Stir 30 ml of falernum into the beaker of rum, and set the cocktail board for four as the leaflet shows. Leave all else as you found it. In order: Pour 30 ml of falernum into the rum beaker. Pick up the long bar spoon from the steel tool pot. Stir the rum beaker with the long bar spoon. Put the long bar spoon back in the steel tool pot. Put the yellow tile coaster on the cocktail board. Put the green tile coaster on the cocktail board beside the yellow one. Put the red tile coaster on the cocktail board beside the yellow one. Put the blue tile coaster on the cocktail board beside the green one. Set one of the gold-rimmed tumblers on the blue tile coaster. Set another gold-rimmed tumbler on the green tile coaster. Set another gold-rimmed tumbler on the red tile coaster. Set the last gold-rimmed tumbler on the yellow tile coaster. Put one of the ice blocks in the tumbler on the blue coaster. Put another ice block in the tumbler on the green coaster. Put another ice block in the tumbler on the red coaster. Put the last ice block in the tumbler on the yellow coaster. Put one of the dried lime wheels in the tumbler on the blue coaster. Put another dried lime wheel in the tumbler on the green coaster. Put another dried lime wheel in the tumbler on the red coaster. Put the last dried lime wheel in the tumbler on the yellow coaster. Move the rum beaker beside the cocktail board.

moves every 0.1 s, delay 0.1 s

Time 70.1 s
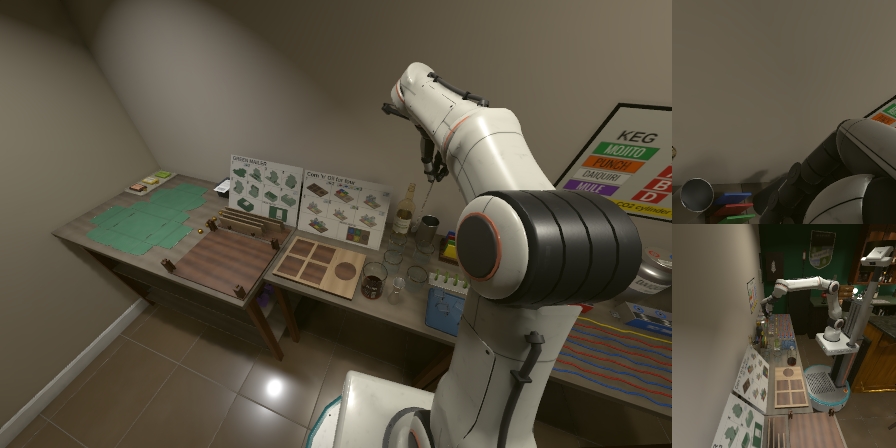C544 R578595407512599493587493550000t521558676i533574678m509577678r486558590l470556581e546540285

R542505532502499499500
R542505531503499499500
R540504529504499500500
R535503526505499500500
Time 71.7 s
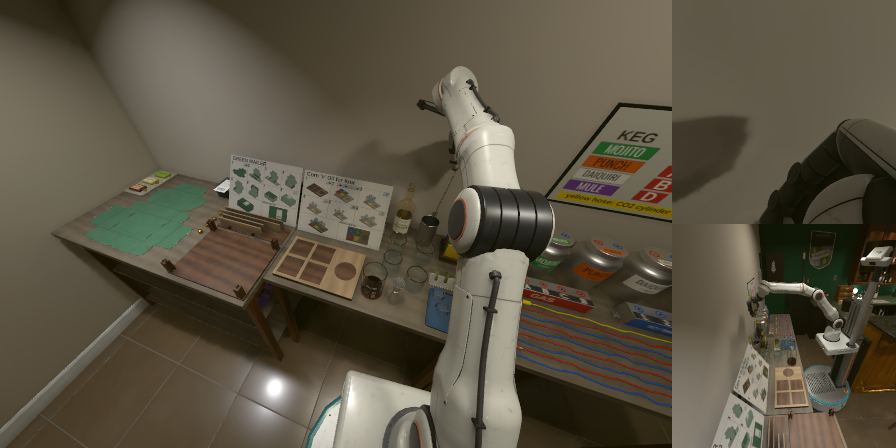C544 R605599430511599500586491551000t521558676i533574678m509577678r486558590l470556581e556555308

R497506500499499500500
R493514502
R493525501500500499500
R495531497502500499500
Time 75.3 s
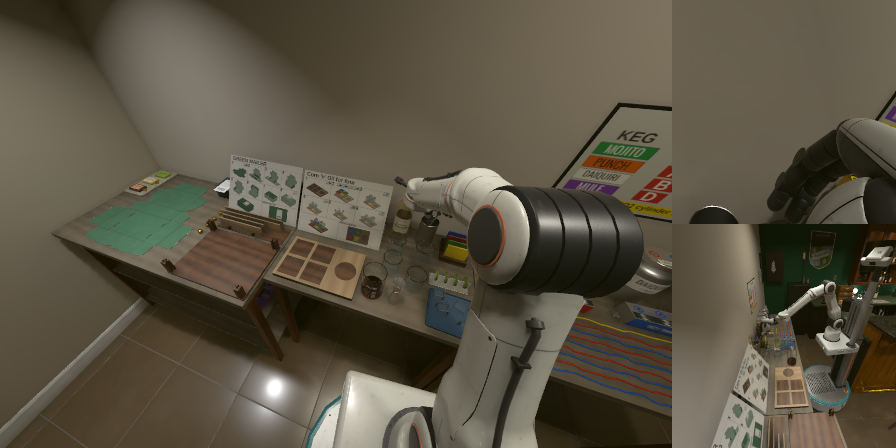C544 R596643415519594528584469545040t521535676i533597678m509597678r486558594l469556585e550542288

R500498498
R501492497
R500484496
R496474492
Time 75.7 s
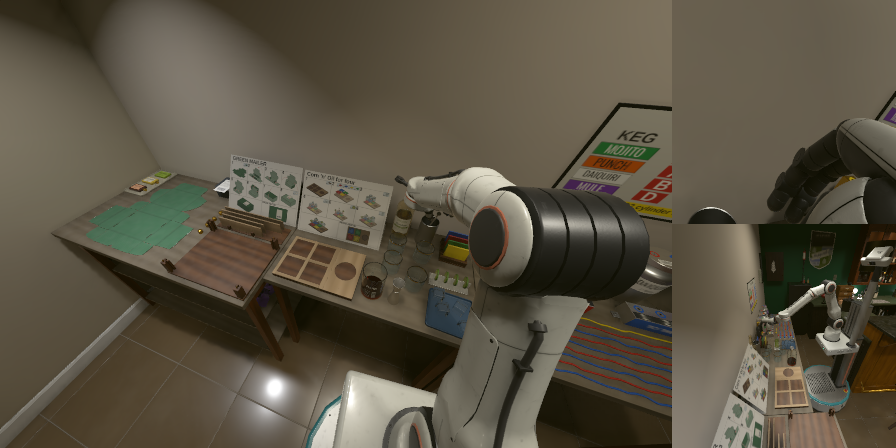C544 R596642414519594528584469545040t521535676i533597678m509597678r486558594l469556585e550541287

R492469489
R492473489
R494481492
R496490496
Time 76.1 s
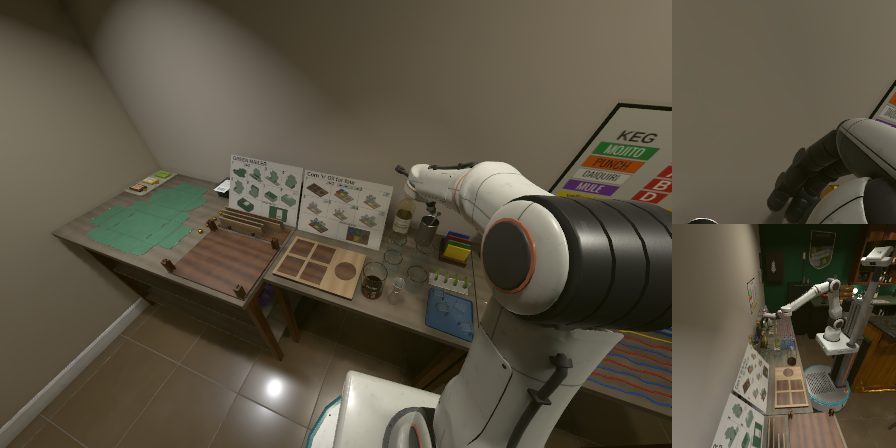C544 R594629411519594529584469545040t521535676i533597678m509597678r486558594l469556585e549538280

R499496498
hold
hold
Ri500501500
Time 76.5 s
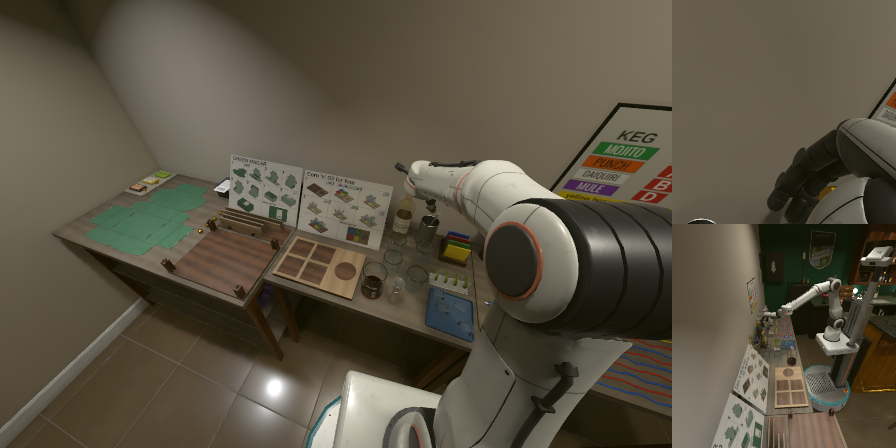C544 R593628410519594528584469545040t521535676i533597678m509597678r486558594l469556585e549538278

Rt500495502i499508502m499495497
Rt500480503i497525503m498477480
Rt500464502i495538501m499465453
Rt501461498i491540496m500474445
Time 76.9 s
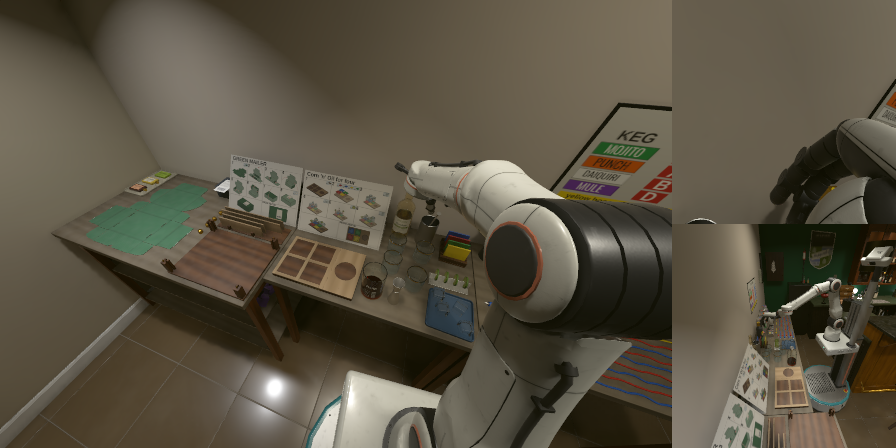C544 R593628410519594528584469545052t521523679i532613681m507581666r486558594l469556585e549538278

Rt501468495i492527495m502489451
Rt500482496i493514496m501497477
Rm501498491
Rm500500495
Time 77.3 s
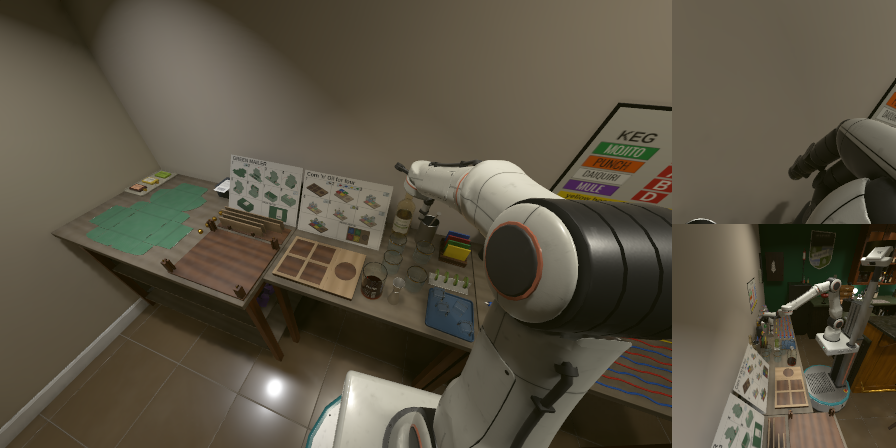C544 R593628410519594528584469545098t521485675i522649676m509561610r486558594l469556585e549538278

R501499498500501500500t500508501i500497501
R506503494501504502500t500512501i500492502
R512509490503508504500t500513501i500489502
R521517484505513507500t500513500i500489501
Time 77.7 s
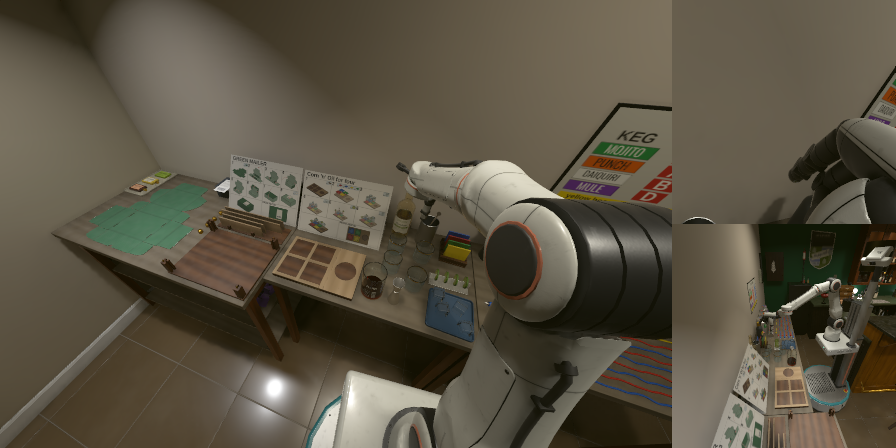C544 R595629409519594528586471541087t521494676i521643678m509562605r486558594l469556585e549538278

R528524480507518509500t500512500i500488500
R532532479508522510500t500506500i500489500
R535539480509525511500t500504500i500499500
R535542483510525510500t500504500i500501500m500500498r500500498l501500498
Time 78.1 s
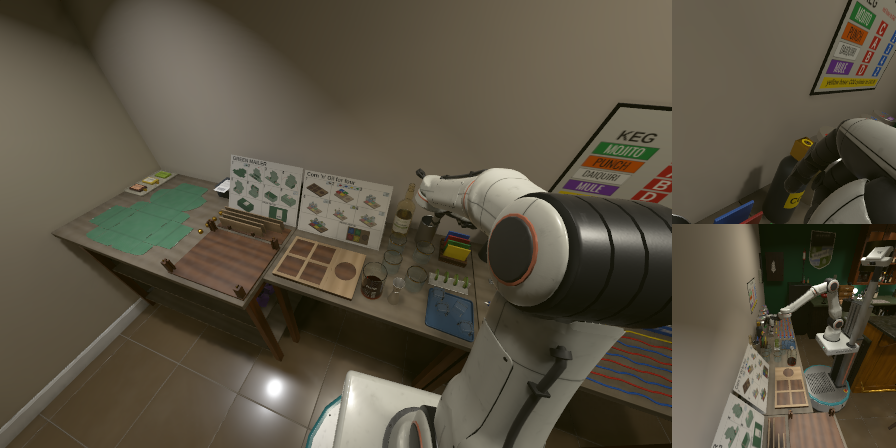C544 R607641401514593534598481512068t521506676i521628678m509562605r486558594l469556585e551539281

R532541485510524508500t500502500i500497500m500500501r499500500l501500500
R528537487509522507500i500497500m500500499r500500499l501500499
R524533489508519506500t500501500i500497500m500500499r500500499l500500499
R517523493506513503500t500499500m500500501r500500501l500500501
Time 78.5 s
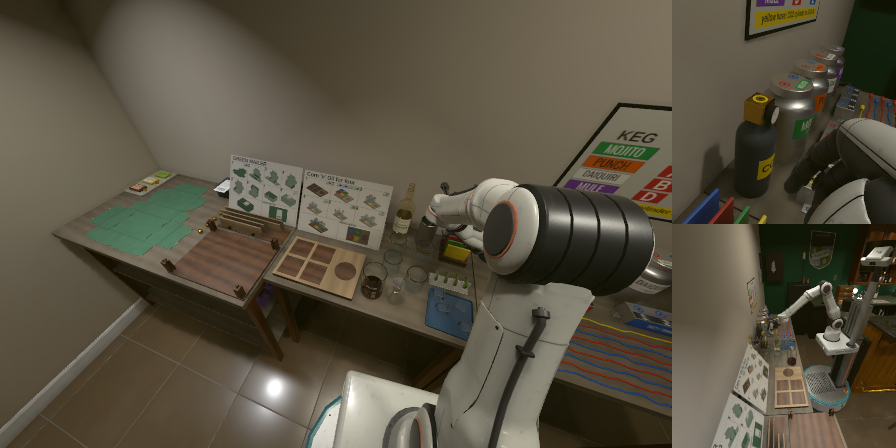C544 R620659396515589543597496476065t521508676i521627678m509562605r486557593l470556584e556544290

R510514495504508501500t500502500m500500501r500500501l500500501
R504505497501504501500i500499500m500500499r500500499l500500499
Rm500500497
Rt500498500i500498500m500500501r500500501l501500500
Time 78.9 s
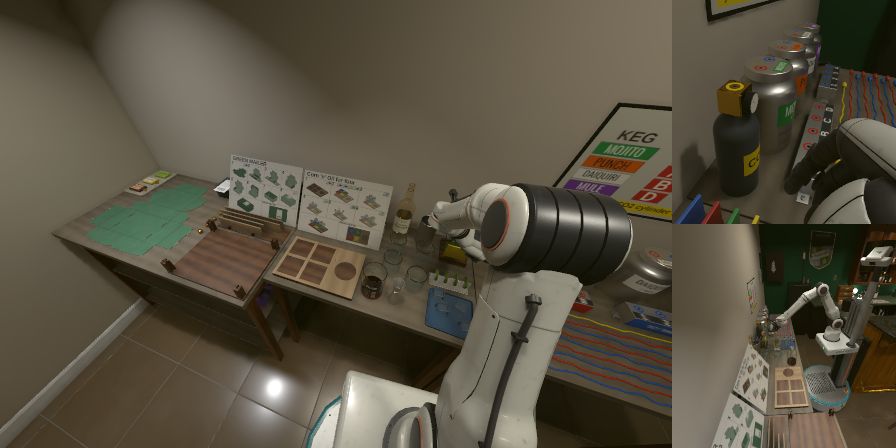C544 R624664395517588545594500465063t521510676i521626678m509562604r486557592l470556584e559547295

Rt500498500i500499500m500500502
R500501499
R501507502l500500501
R503515505501501500500
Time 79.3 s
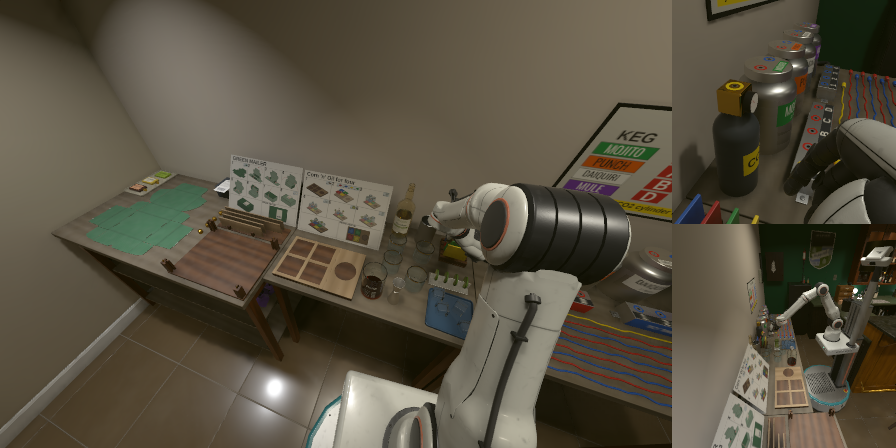C544 R624665395517588545594500465064t521508676i521625678m509562605r486557594l470556584e559547295

R505526509
R506533512501501499500
R506535512500501499500
R505531511
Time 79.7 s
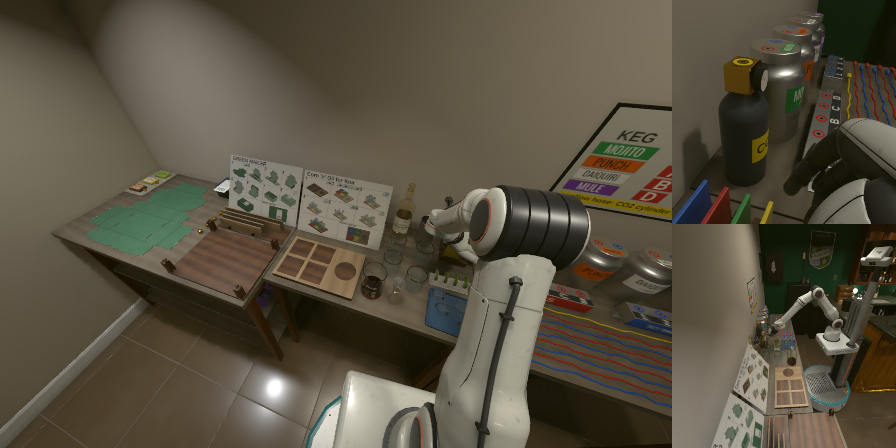C544 R626677400518588545593500464064t521508676i521625678m509562605r486557594l470556585e562553304

R504523508
R502515505
R501506502
hold
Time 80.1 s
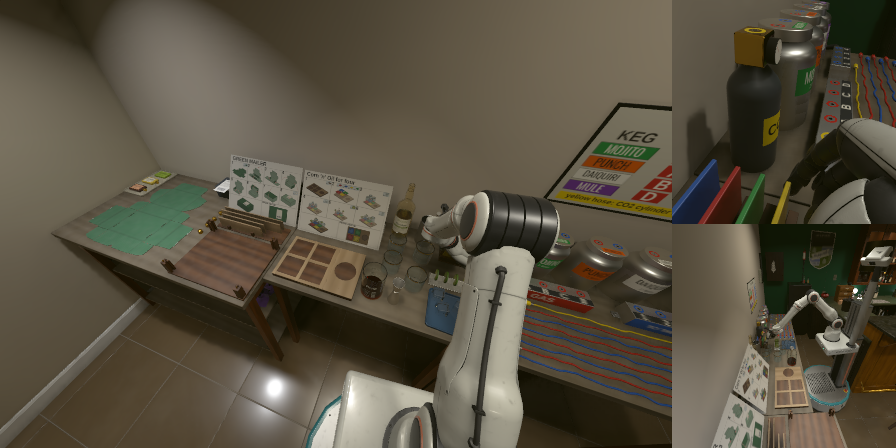C544 R628687403518588545593499463064t521508676i521625678m509562605r486557594l470556585e564560311

hold
R500499499
Rt500503500i500498500
Rt500505500i500496500
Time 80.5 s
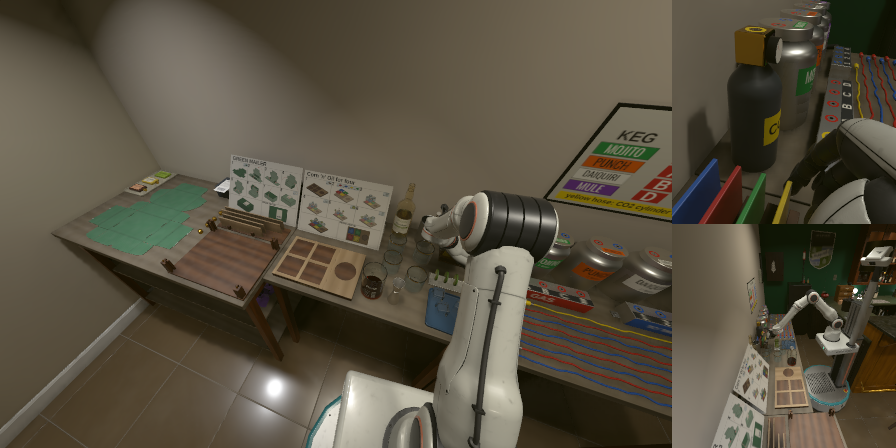C544 R628687403518587545593499464064t521508676i521625678m509562605r486557594l470556585e564561312

Rt500505500
Rt500505500i500496500
Rt500505500i500496500
Ri500496500
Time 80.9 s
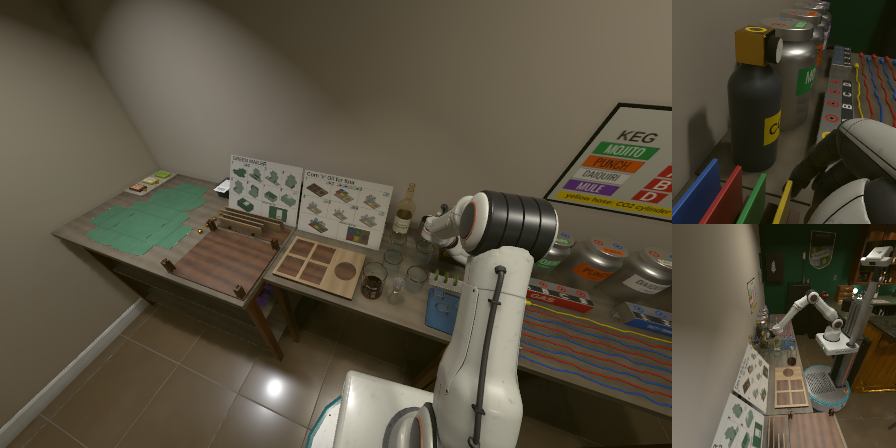C544 R628687404518587545593499464057t522513676i522621678m509562605r486557594l470556585e564561312

Rr500500499
Rt501512500i501488500m500500497r500500496l500500497
Rt501521499i501480499m500499495l501500496
Rt501523498i502478498r500500496
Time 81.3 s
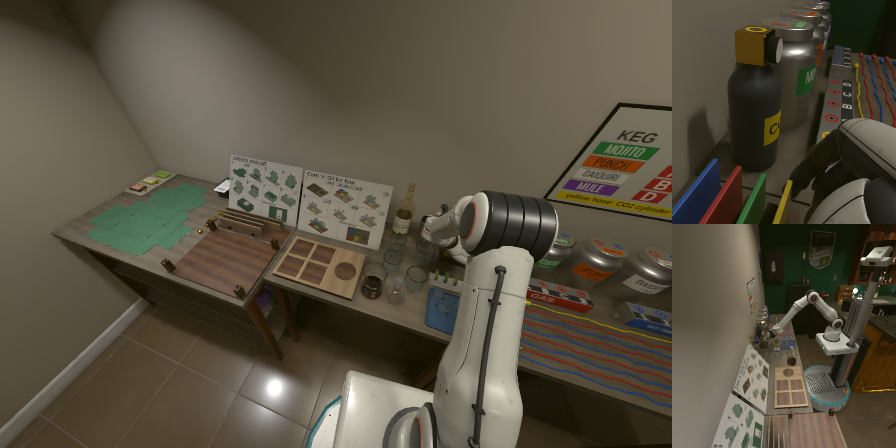C544 R628687404518587545593499464054t522515677i522619678m509562604r486557592l470556583e564561312

R500498499t501524498i502477498m500500495r500500496l501501496
R500490499t501524497m500500495r500500496
R500479499r500500496l501501497
R499466499501501500500m501500496r499501496l500501497
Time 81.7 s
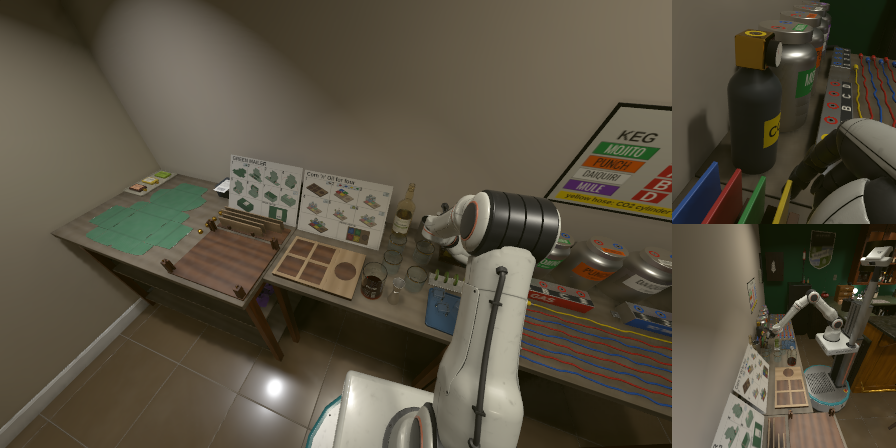C544 R628684403518587545593499463053t521516677i522619678m509561597r486557587l470557579e564560311

R496459498501502501500m501500496r499501496l500501497
R480458496502507505500
R461464493503512509500m500501496r500501496l500501497
R446473493503513511500
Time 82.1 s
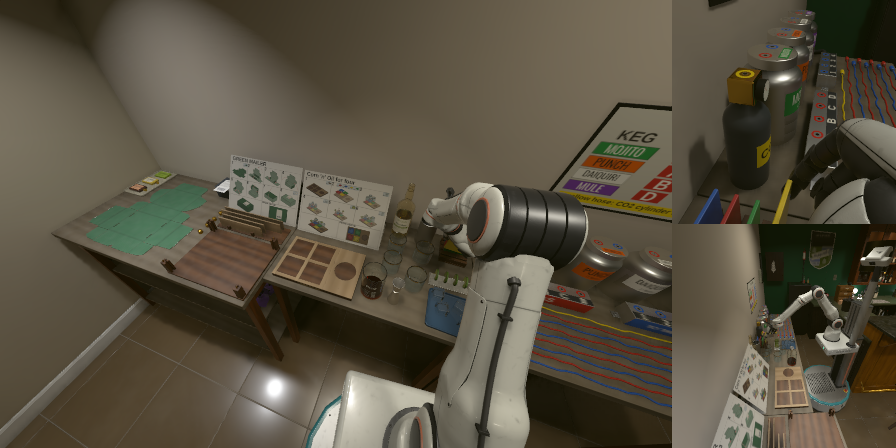C544 R622668402518587546590505456053t521516677i522619678m510561593r486558583l469558575e560552303

R439483494502512513500
R436490496501511515500m500502498r500502499l500501498
R436494497500511516500
R437496497500511517500
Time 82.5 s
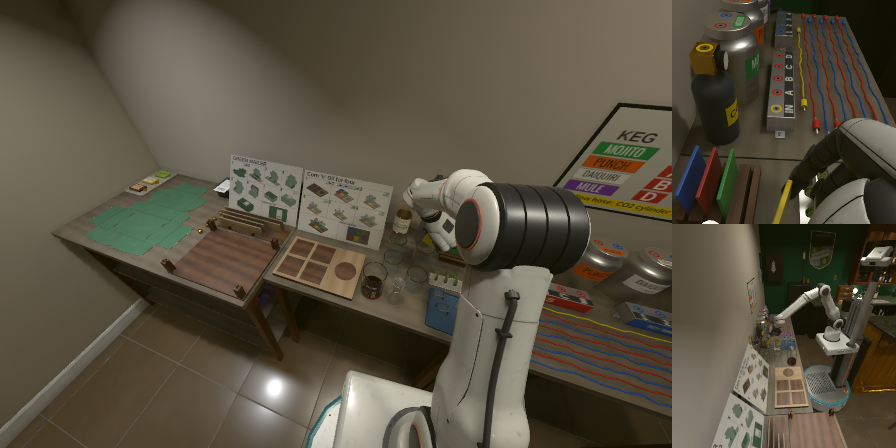C544 R596661400510588547578522441054t521516677i522619678m509563590r486559580l469559573e552547298

R437497498500510518500t502523498r499502499
R437497498499510519500
R437498498498510520500
R437498498498509520500
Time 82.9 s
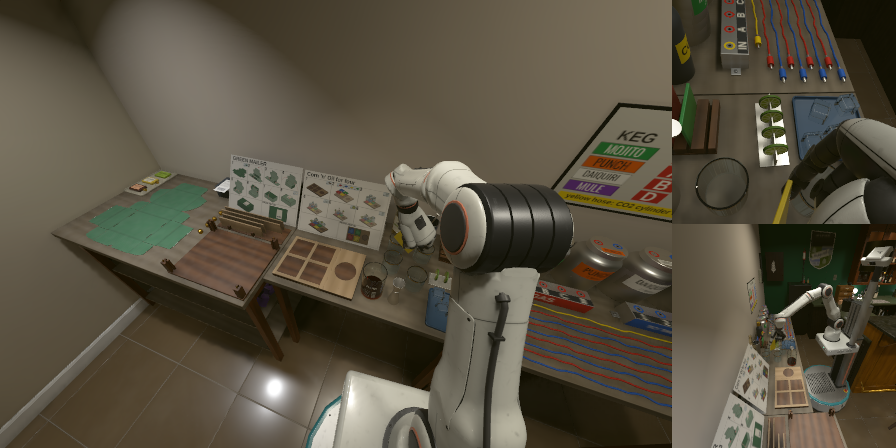C544 R568659399496589546558539429054t521516677i522619678m509564589r485561579l469560572e547547297

R437497497497509520500
R438498496496510521500
R439499496495510521500
R438502494493509522500
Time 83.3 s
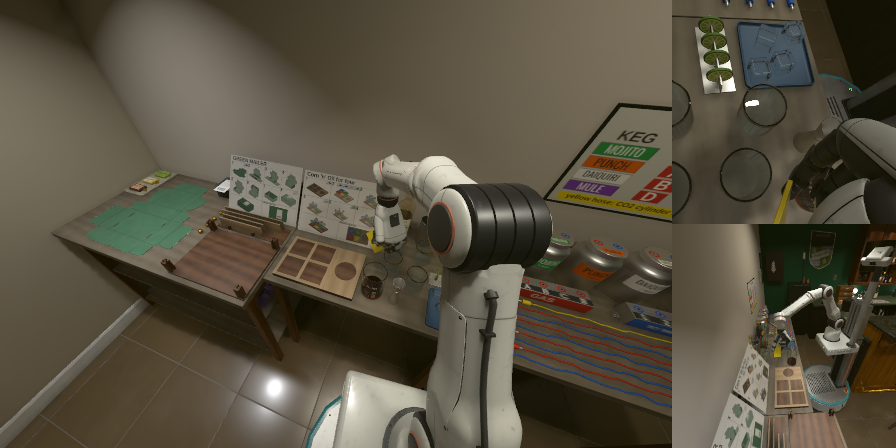C544 R540659398479588543534548419054t522516677i522619678m509564589r485561579l469560572e544548299

R438505491492509522500
R439509489490510522500
R440511487488510522500
R442515485487511522500
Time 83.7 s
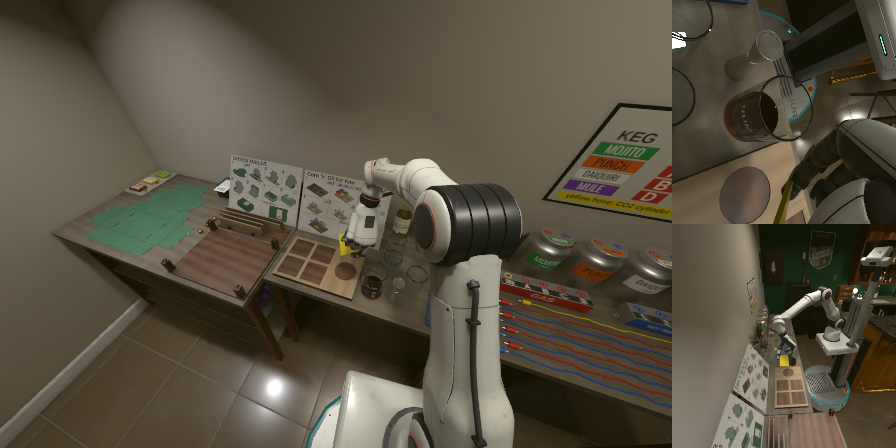C544 R512661393460584536506542409054t522516677i522619678m509564589r485561579l469560572e542551304

R443518485486512522500
R445523485483513522500
R451528486482514521500
R467534490485512517500
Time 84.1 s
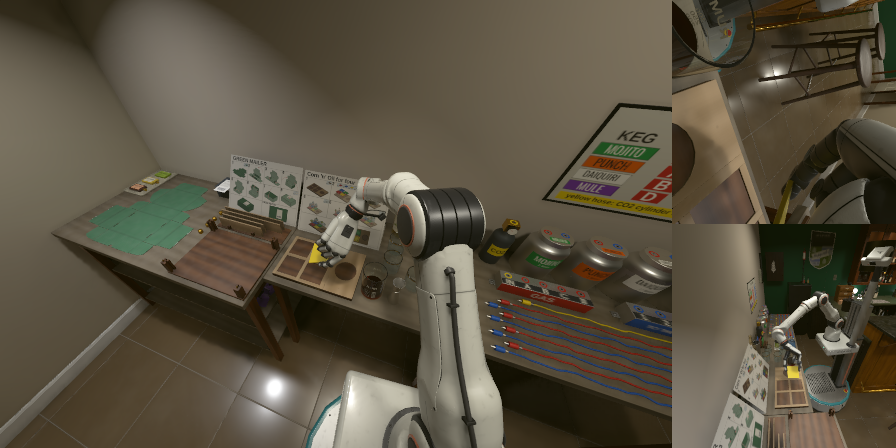C544 R487670387442577527479517404054t522516677i522619678m509564589r485561579l469560572e539559312

R482538493489509512500
R494531496495505507500
R499521497
R501510498
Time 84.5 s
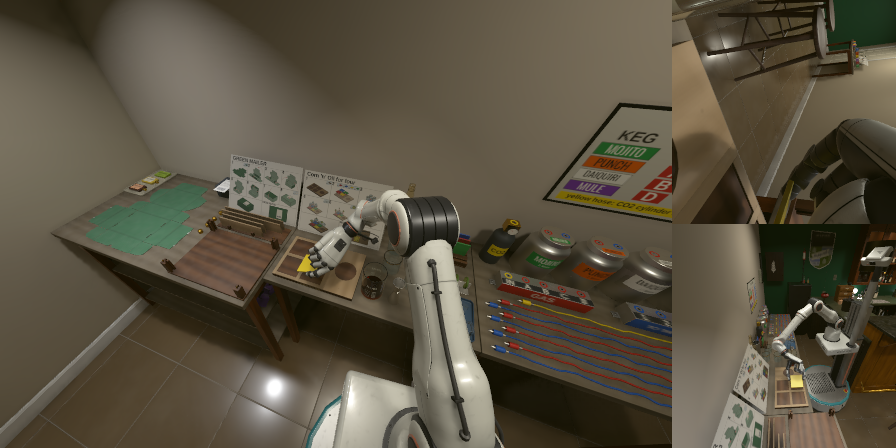C544 R479684384435572523467500406054t522516677i522619678m509564589r485561579l469560572e538570321

hold
hold
hold
hold
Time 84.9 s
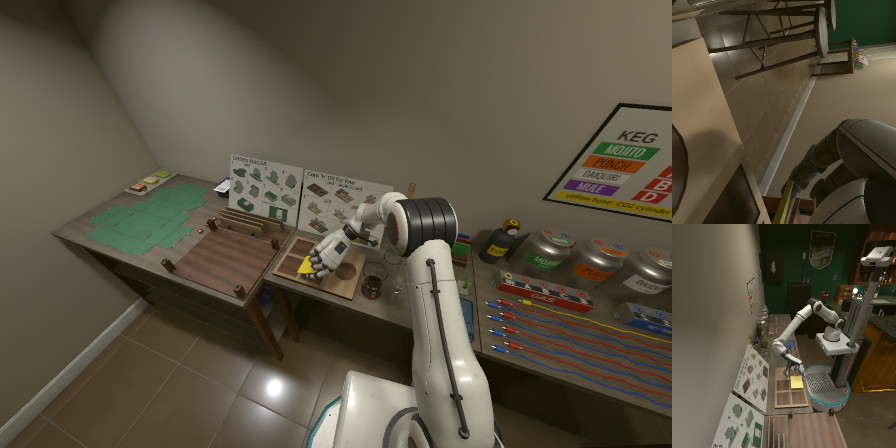C544 R479686384434572524467500406054t522516677i522619678m509564589r485561579l469560572e539571322

hold
R505504497499500499500
R508509495498501498500
R509514494498501497500
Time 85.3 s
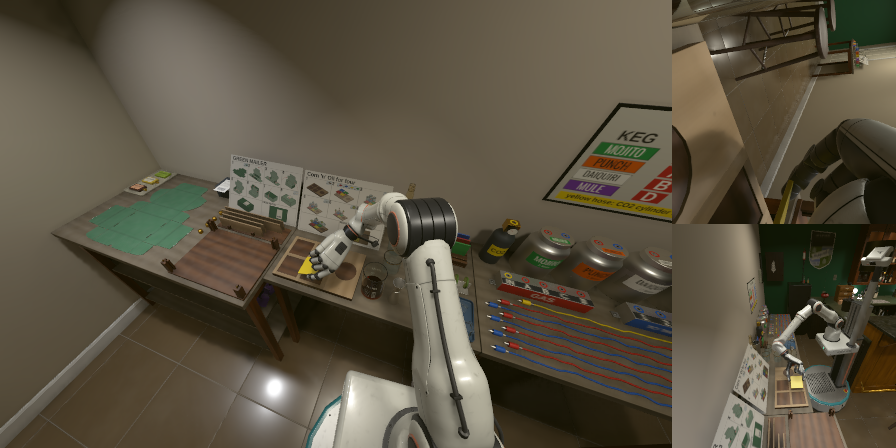C544 R480687384435573523467500406054t522516677i522619678m509564589r485561579l469560572e539571323

R508515495499500497500
R505513496
R502509498
R498504500
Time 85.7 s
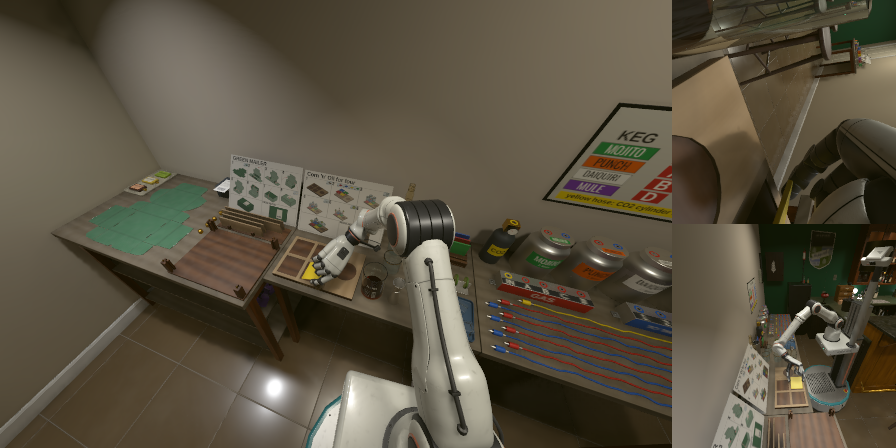C544 R482693383438575522466499406054t522516677i522619678m509564589r485561579l469560572e539574324

R495500501
R495499501
R496499500
R498499500
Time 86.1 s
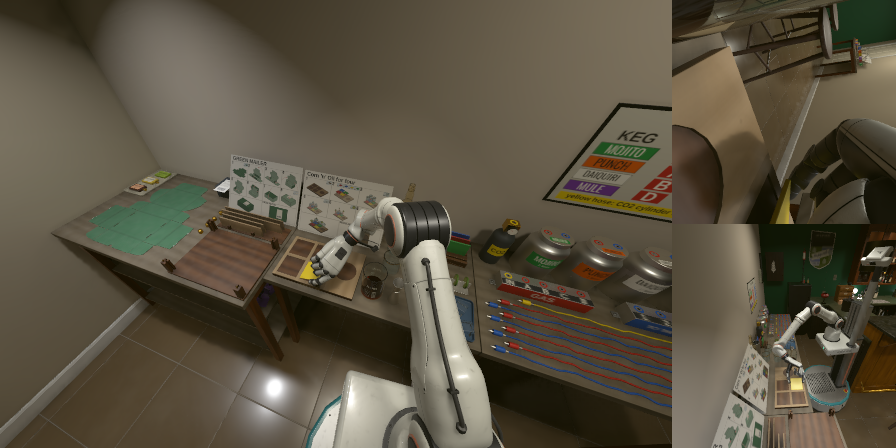C544 R481695383438575522466500406054t522516677i522619678m509564589r485561579l469560572e538575325

hold
R499499499500501500500
Rt502524498i500477498
Rt502518499i500482499
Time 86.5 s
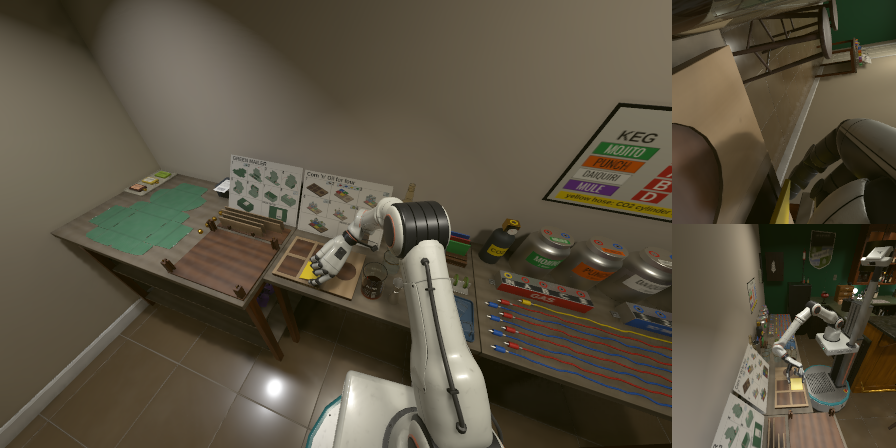C544 R480694383438575522466499406054t522516677i523619678m509564589r485561579l469560572e538575325

Rt501506500i500494500
Rt500499500i501501500
Rt500499500i501502500
Rt500499500i500502500
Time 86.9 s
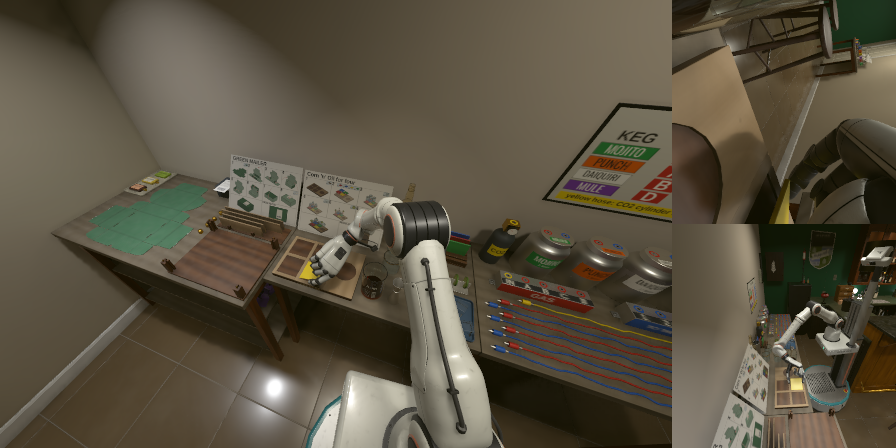C544 R480694383438575522466500406057t522514677i523620678m509564589r485561579l469560572e538575325

Rt500498500i500502500
Rt500493500i500505500m500499503r500499502l500499502
Rt499494500i499504500m500499508r500500505
Rt499496500i499502500m500499508r500499506l501497507
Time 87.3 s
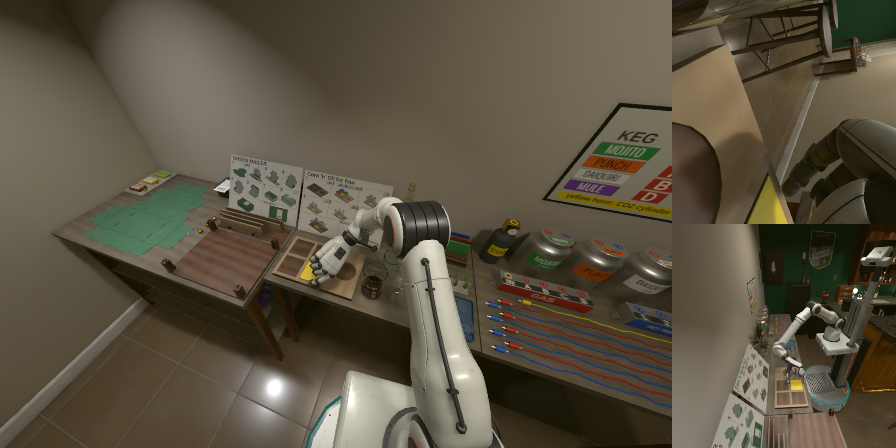C544 R480694383438575522466500406063t522510677i523624678m509563591r486561580l468559573e538575325

Rm499500509r501495507l501498504
R501498499m499499508r500497508l501498508
R501490499m500499507
R501479499r500501505l501499506
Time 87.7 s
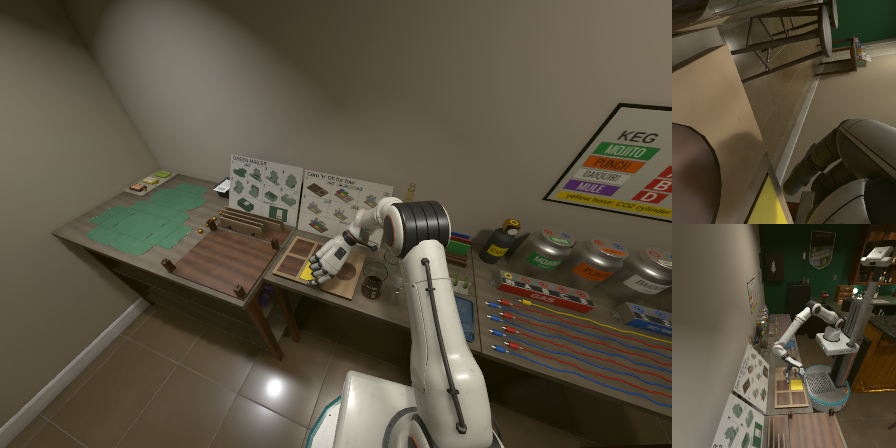C544 R480694383438575522466499406065t521507677i522625678m509562602r486557590l469556580e538575325

R501464499501499499500m500500502r500500503
R504454501502498498500
R520453505506496493500
R538459509511493487500
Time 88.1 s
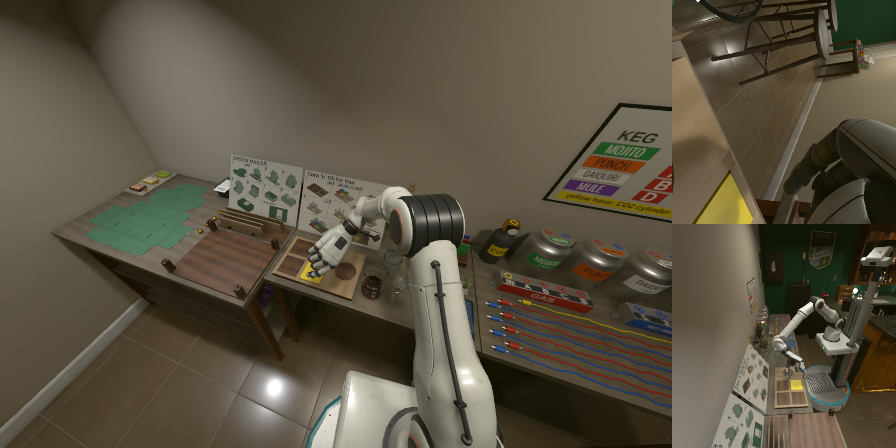C544 R481681384439575523467502406065t521507677i522625678m509562605r486558594l470555584e539567319

R549467512512493484500
R555473513511495483500
R557479513510496483500
R558482513511496483500
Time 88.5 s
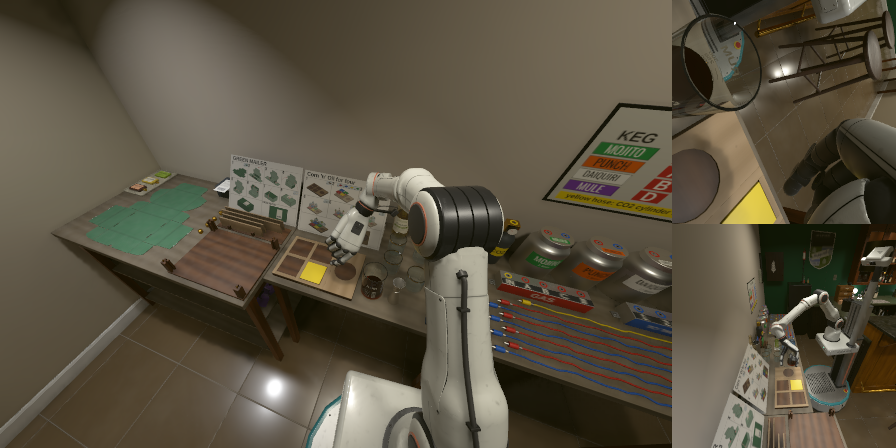C544 R504665390455583533479526406065t521507677i522625678m509562605r486557594l470555584e542556309

R559485511510495482500
R561486510510494480500
R562491508509492479500
R562495506508490479500
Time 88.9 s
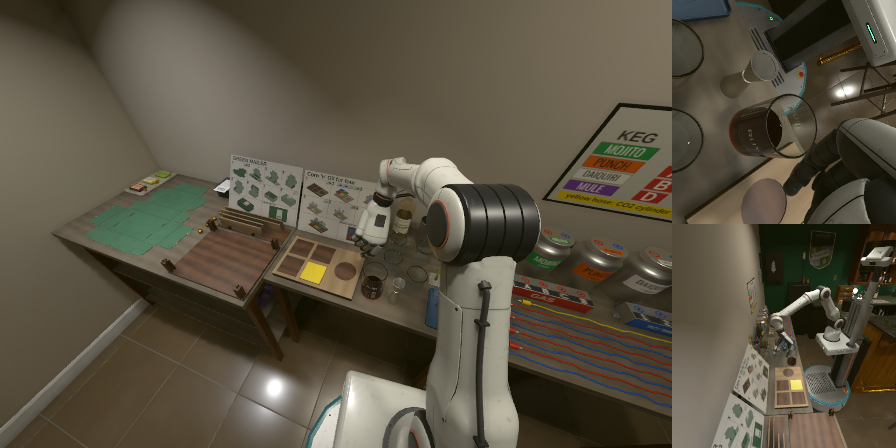C544 R530660396473586544496544410065t521507677i522625678m509562605r486557594l470555584e546550303

R563499503506489478500
R562501501505488478500
R563502501504486477500
R562502501502485477500
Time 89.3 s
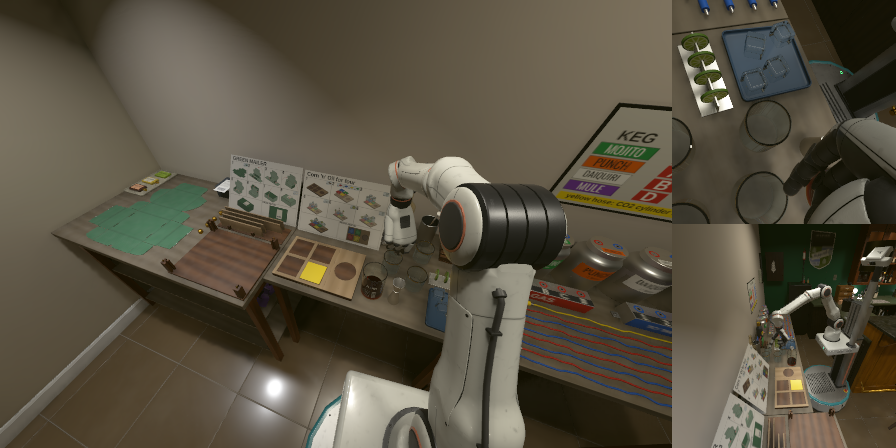C544 R558660399490587549527549417065t521507677i522625678m509562605r486557594l470555584e548548299

R563503500501484478500
R562504500500483479500
R563504499498482479500
R563504499497482479500
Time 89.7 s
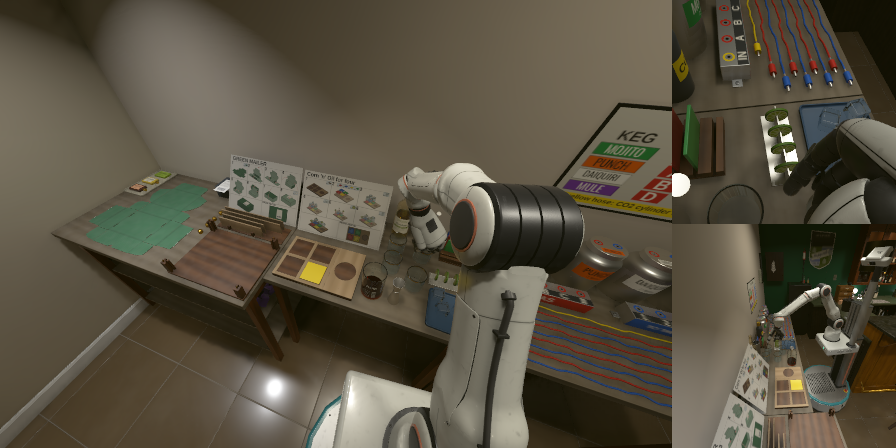C544 R586661400504587549561537430065t521507677i522625678m509562605r486557594l470555584e551547298

R563504499496482480500
R562503499496482481500
R556503499496483483500
R547502499496486486500
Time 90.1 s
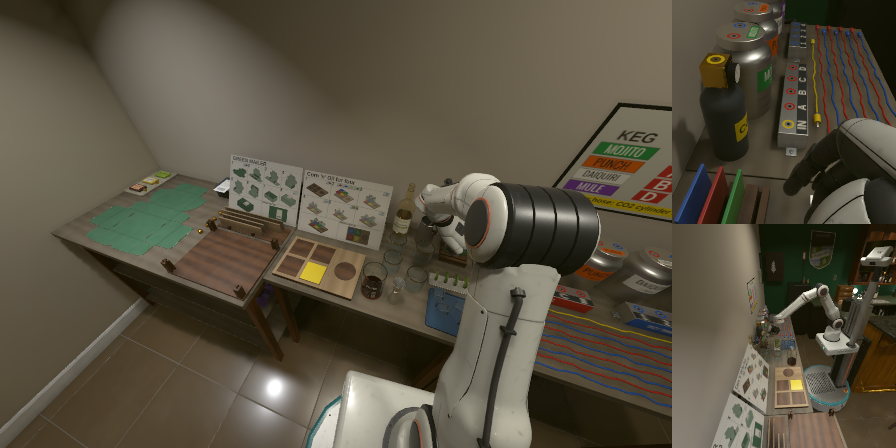C544 R613663400513587547585514450065t521507677i522625678m509562605r486557594l470555584e556548298

R535502499497490489500
R521501499498494493500
R510500499
R503499499500500498500
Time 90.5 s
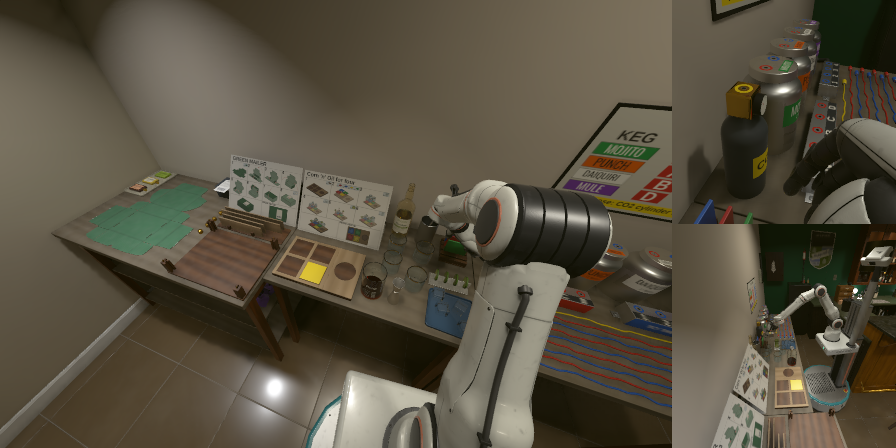C544 R626664400517588545593501463065t521507677i522625678m509562605r486557594l470555584e560549299

hold
hold
R501507503
R503516507
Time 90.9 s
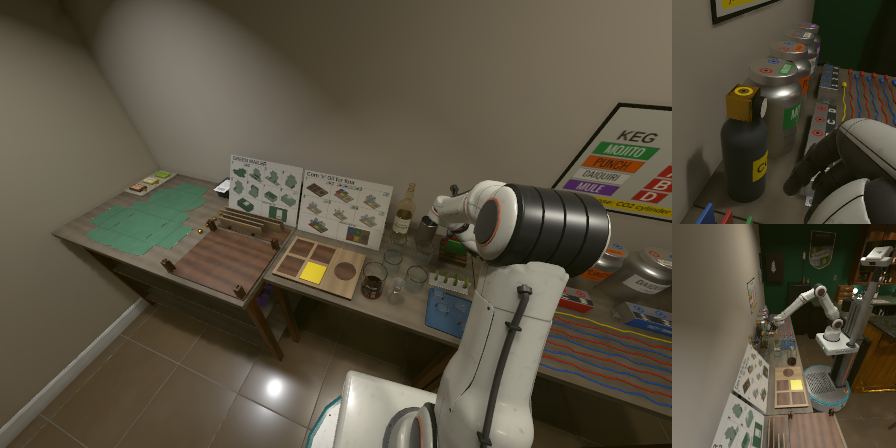C544 R627664400518587545593500462065t521507677i522625678m509562605r486557594l470555584e560549299

R505527513
R507533516
R507536515500499500500
R506532513501499499500
